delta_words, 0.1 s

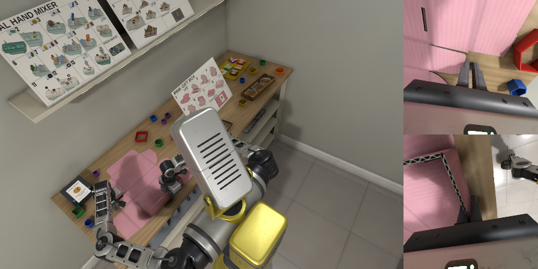R -265 1117 604, -10 99 -12, 75 0 -66, 3. L -540 1114 552, -10 99 6, -65 -2 -76, 8. Base. Camera 1133, -7 74 67, 100 10 0

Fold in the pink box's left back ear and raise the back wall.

R down 10 away 1 tipaway 0 close 3 L right 5 up 19 away 8 tipaway 3 tipright 2 open 2 B500500500
